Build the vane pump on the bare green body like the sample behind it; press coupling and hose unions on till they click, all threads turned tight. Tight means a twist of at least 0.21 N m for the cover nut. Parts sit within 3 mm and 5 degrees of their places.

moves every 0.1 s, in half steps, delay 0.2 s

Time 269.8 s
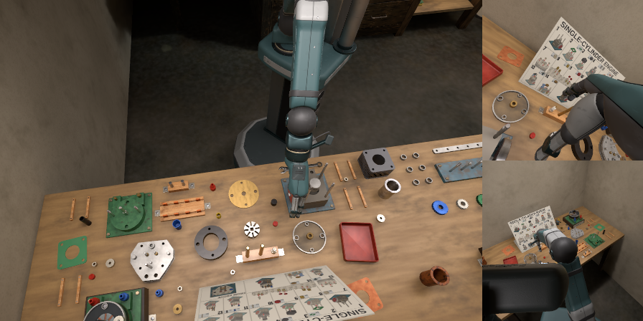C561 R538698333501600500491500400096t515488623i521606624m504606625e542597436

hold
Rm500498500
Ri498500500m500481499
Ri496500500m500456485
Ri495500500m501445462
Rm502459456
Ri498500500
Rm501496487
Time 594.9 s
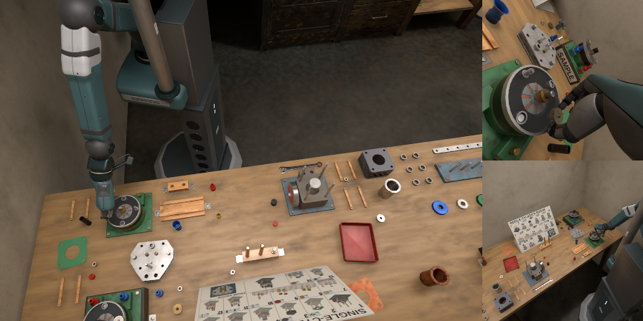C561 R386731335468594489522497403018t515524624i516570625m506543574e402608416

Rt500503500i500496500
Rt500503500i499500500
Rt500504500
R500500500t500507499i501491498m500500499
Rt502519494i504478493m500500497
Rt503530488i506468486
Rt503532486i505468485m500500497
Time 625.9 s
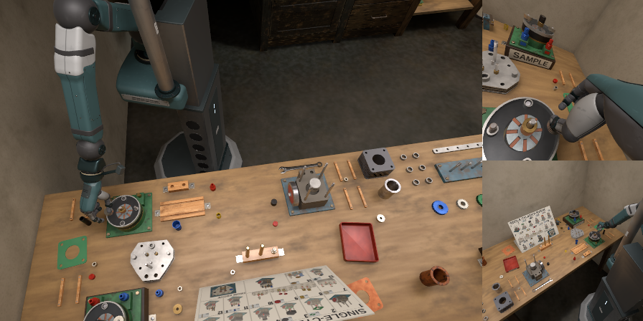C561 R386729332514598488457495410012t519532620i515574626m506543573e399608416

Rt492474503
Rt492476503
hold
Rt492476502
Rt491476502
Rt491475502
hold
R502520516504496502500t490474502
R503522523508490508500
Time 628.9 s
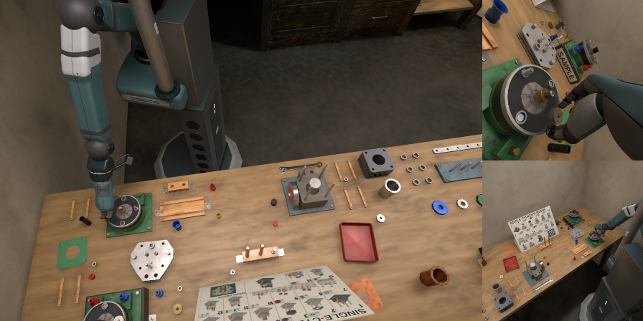C561 R386731335468594490522497402023t516521624i514575626m506543574e402608416

R498500499502526477500t500501500
R498500499502528477500t500501500
R498500499501528478500
R498500499501528478500
R498500499500526480500
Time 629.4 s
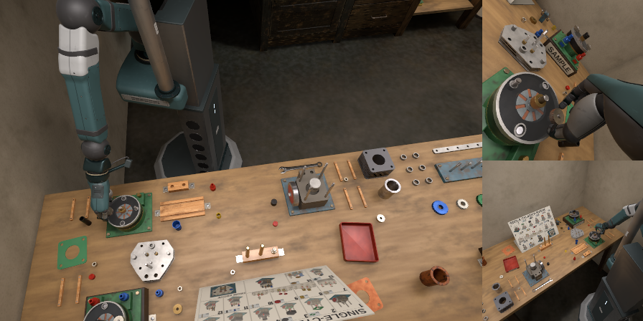C561 R386731335484599496500496400021t515523624i515574626m506543574e401608416

R498500499500520485500
R498500499500512491500
R500500500500506496500
hold
hold
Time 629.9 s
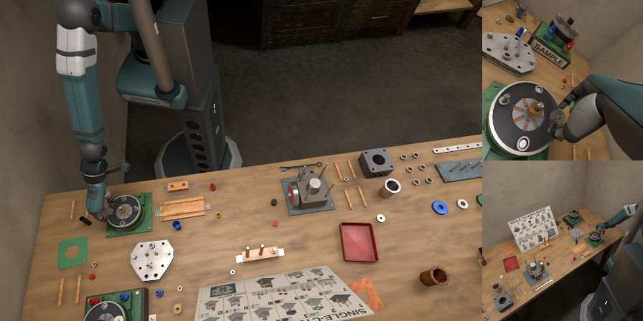C561 R386731334499600498480498402021t515523624i515574626m506543574e400609416

R501498507
R502498514
R503498517
R502500514
Ri500498500
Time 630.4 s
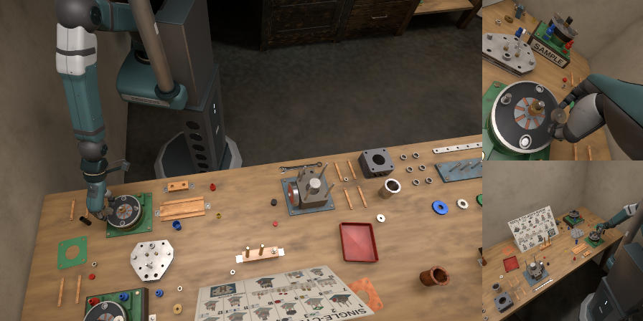C561 R387731336500600498479498402021t515523624i515574626m506543574e400608417

Ri500495499
R501500503i500494499
Ri500492499
R500500504
R502500510i501491498
R502502514i501490498
R503502517i501488498
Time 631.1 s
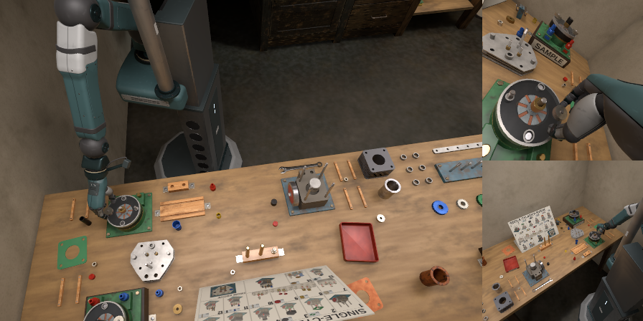C561 R387731337500600498479498402022t515523624i514576626m506543575e400607417

R503502517i502485497
Ri502482497
Ri503478496
Ri503476496
Ri503474495
Ri504472494
Ri504470494
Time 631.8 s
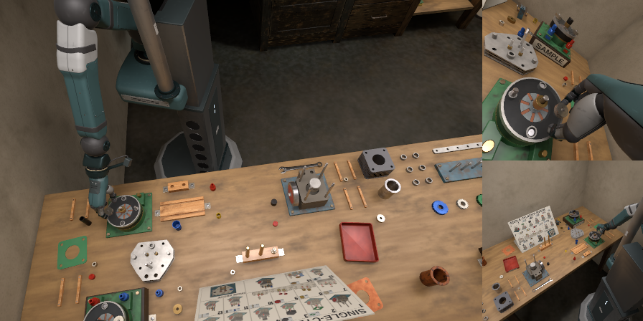C561 R387731339500600497479497402024t515523624i514581625m506543575e401607418

Ri504469493
Ri504468492
Ri504467491
Ri504466491
Ri504465490
Ri505464490
Ri505463489
